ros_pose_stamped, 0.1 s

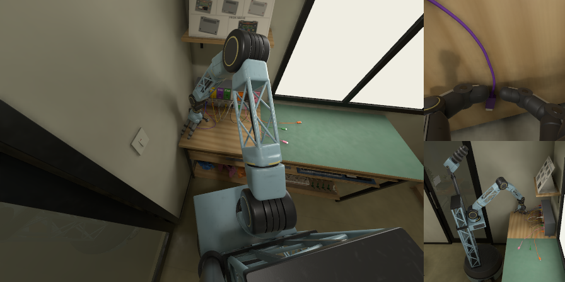R 752 159 788, 8 11 -99, -70 71 2, 14, tips 0 -20 158, 30 125 157, 0 18 160, -30 125 157. Base. Camera 11 189 1625, 56 -12 -82, -21 -98 0
pose: {position: {x: 0.7524, y: 0.1594, z: 0.7882}, orientation: {x: -0.377, y: 0.924, z: 0.037, w: 0.060}}
gripper: {position: 0.0142}
thumb: {thumb_x: 0.0000, thumb_y: -0.0199, thumb_z: 0.1577}
index: {index_x: 0.0303, index_y: 0.1246, index_z: 0.1568}
middle: {middle_x: 0.0000, middle_y: 0.0177, middle_z: 0.1604}
ring: {ring_x: -0.0303, ring_y: 0.1246, ring_z: 0.1566}
base: {forward: 0.0000, left: 0.0000, turn_left: 0.000}

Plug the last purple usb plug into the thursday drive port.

pose: {position: {x: 0.7539, y: 0.1612, z: 0.7850}, orientation: {x: -0.375, y: 0.924, z: 0.038, w: 0.060}}
gripper: {position: 0.0139}
thumb: {thumb_x: 0.0000, thumb_y: -0.0200, thumb_z: 0.1579}
index: {index_x: 0.0303, index_y: 0.1243, index_z: 0.1572}
middle: {middle_x: 0.0000, middle_y: 0.0178, middle_z: 0.1605}
ring: {ring_x: -0.0303, ring_y: 0.1247, ring_z: 0.1565}
